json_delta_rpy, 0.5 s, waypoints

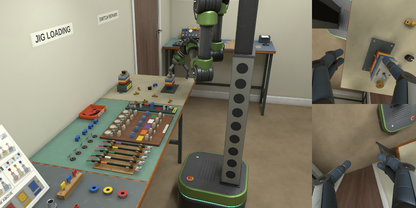R 168 -567 179, 0 0 -100, 25 97 0, 62, tips 0 -40 145, 12 39 146, -12 39 147. L 297 -79 116, 0 -1 -100, 98 21 0, 92, tips 0 53 146, 12 -56 147, -12 -55 147. Base. Camera -154 1704 743, 30 -86 -41, -95 -32 -2

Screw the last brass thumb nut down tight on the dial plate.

{"right": {"position": {"x": 2.0, "y": -1.5, "z": -1.2}, "rotation": {"roll": 0.1, "pitch": 0.1, "yaw": 0.0}, "grip": 0.50, "thumb": {"thumb_x": 0.0, "thumb_y": -0.4, "thumb_z": 0.0}, "index": {"index_x": 0.0, "index_y": -0.1, "index_z": 0.0}, "middle": {"middle_x": 0.0, "middle_y": 0.7, "middle_z": 0.0}}, "left": {"position": {"x": 26.0, "y": -35.5, "z": -0.3}, "rotation": {"roll": 0.2, "pitch": 0.2, "yaw": 0.2}, "grip": 0.76, "thumb": {"thumb_x": 0.0, "thumb_y": 3.9, "thumb_z": -0.2}, "index": {"index_x": 0.0, "index_y": -0.4, "index_z": 0.0}, "middle": {"middle_x": 0.0, "middle_y": -1.2, "middle_z": 0.0}}, "base": {"forward": 0.0, "left": 0.3, "turn_left": 0.0}}
